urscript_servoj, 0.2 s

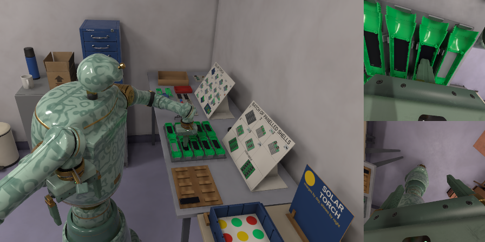R joints 117 93 -61 139 -127 164 -173, 237 -364 316, 1 1 -100, -43 -90 -1, 110. L joints 12 64 -9 122 107 -123 10, 368 391 39, 0 0 -100, -91 -42 0, 0. Torso joints 295. Base. Camera 601 -789 895, -19 84 -51, 97 25 6
servoj([2.0373, 1.6256, -1.0713, 2.4346, -2.2157, 2.8651, -3.0194]) # right
rq_move(0) # right
servoj([0.2063, 1.1214, -0.1537, 2.1212, 1.8747, -2.1404, 0.1686]) # left
rq_move(255) # left
set_torso([0.295])
set_base([0.000, 0.000, 0.0000])

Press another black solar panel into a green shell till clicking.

servoj([2.0378, 1.6260, -1.0684, 2.4343, -2.2189, 2.8703, -3.0243]) # right
servoj([0.2382, 1.1720, -0.1599, 2.1457, 1.9362, -2.1436, 0.2007]) # left
set_base([0.000, 0.000, 0.0002])
